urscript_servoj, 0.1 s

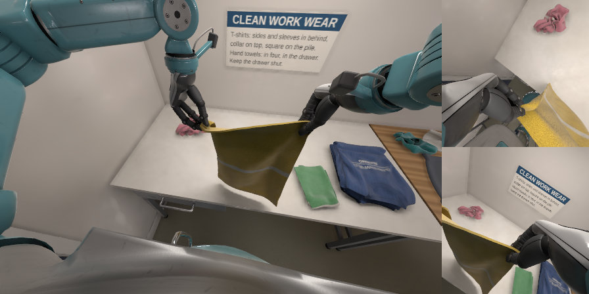R joints 82 45 -55 134 68 -101 83, 389 -132 1299, 0 21 -98, 100 0 0, 0, tips 15 37 125, 21 47 125, 4 48 126. L joints 111 35 -94 103 113 -99 149, 389 118 1272, -22 -55 -81, -6 -82 57, 0, tips 16 -35 124, 22 -49 125, 5 -48 126. Torso joints 484. Base. Head 10 50. Camera 99 13 1536, 63 11 -77, 18 -98 0
servoj([1.4362, 0.7862, -0.9585, 2.3444, 1.1864, -1.7548, 1.4445]) # right
rq_move(255) # right
set_thumb([0.015, 0.037, 0.125]) # right
set_index([0.021, 0.047, 0.125]) # right
set_middle([0.004, 0.048, 0.126]) # right
servoj([1.9300, 0.6082, -1.6428, 1.7951, 1.9703, -1.7263, 2.5922]) # left
rq_move(255) # left
set_thumb([0.016, -0.035, 0.124]) # left
set_index([0.022, -0.049, 0.125]) # left
set_middle([0.005, -0.048, 0.126]) # left
set_torso([0.484])
set_base([0.000, 0.000, 0.0000])
set_head([0.1760, 0.8726])

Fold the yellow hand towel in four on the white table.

servoj([1.4171, 0.7917, -0.9748, 2.3298, 1.1464, -1.7326, 1.4184]) # right
set_thumb([0.020, 0.076, 0.105]) # right
set_index([0.017, 0.024, 0.112]) # right
set_middle([0.005, 0.034, 0.118]) # right
servoj([1.9124, 0.5923, -1.6509, 1.7615, 1.9507, -1.7189, 2.5712]) # left
set_thumb([0.020, -0.073, 0.106]) # left
set_index([0.018, -0.023, 0.111]) # left
set_middle([0.005, -0.034, 0.118]) # left
